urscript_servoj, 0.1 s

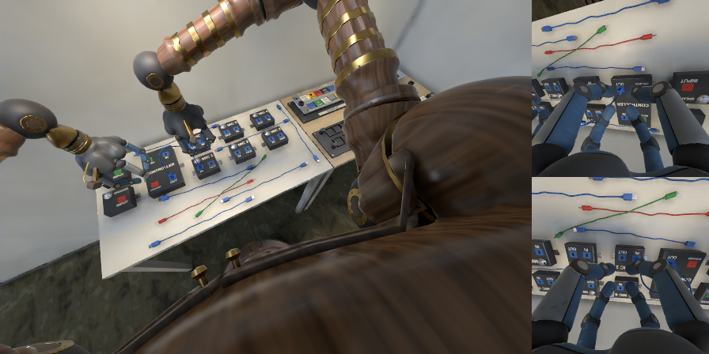R joints 22 109 -106 110 103 -72 35, 590 -3 222, 1 -6 -100, 67 74 -4, 34, tips 0 -27 179, 27 -1 178, 0 27 179, -27 0 179. L joints 63 86 -91 121 95 -80 5, 571 224 207, -3 -24 -97, -61 77 -17, 35, tips 0 27 179, 27 0 179, 0 -27 179, -27 -1 178. Torso joints 332. Base. Camera 95 -29 758, 42 -22 -88, -46 -89 0
servoj([0.3860, 1.9069, -1.8563, 1.9142, 1.7902, -1.2622, 0.6081]) # right
rq_move(210) # right
set_thumb([0.000, -0.027, 0.179]) # right
set_index([0.027, -0.001, 0.178]) # right
set_middle([0.000, 0.027, 0.179]) # right
set_ring([-0.027, 0.000, 0.179]) # right
servoj([1.0975, 1.5033, -1.5892, 2.1081, 1.6569, -1.3996, 0.0862]) # left
rq_move(210) # left
set_thumb([0.000, 0.027, 0.179]) # left
set_index([0.027, 0.000, 0.179]) # left
set_middle([0.000, -0.027, 0.179]) # left
set_ring([-0.027, -0.001, 0.178]) # left
set_torso([0.332])
set_base([0.000, 0.000, 0.0000])

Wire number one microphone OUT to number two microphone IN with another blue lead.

servoj([0.2984, 1.9171, -1.9158, 1.9287, 1.7732, -1.4448, 0.6488]) # right
rq_move(209) # right
servoj([1.1948, 1.4289, -1.6438, 2.1035, 1.6591, -1.3827, -0.1173]) # left
rq_move(209) # left
set_thumb([0.000, 0.028, 0.179]) # left
set_index([0.028, 0.000, 0.179]) # left
set_middle([0.000, -0.028, 0.179]) # left
set_torso([0.334])
